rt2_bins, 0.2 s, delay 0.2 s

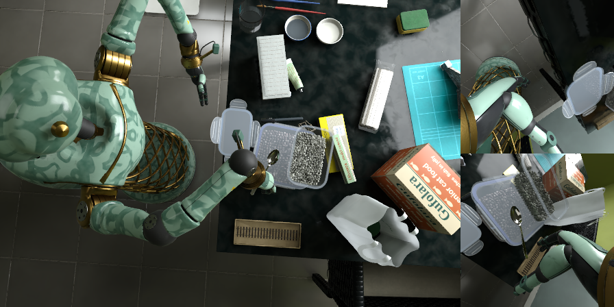R 440 -94 203, -38 -19 -91, 92 -15 -35, 80, tips 14 -8 104, 17 88 105, 3 82 106. L 291 157 14, 25 -97 -3, 2 -3 100, 81, tips 13 31 89, 18 -110 90, 3 -111 91. Camera 400 -117 1083, -2 11 -99, 100 6 -1

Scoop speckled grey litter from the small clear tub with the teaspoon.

0 122 128 131 114 132 147 45 128 138 129 128 117 129 128 118 128 128 128 128 128 128 128 0 128 128 128 128 128 128 128 128 128
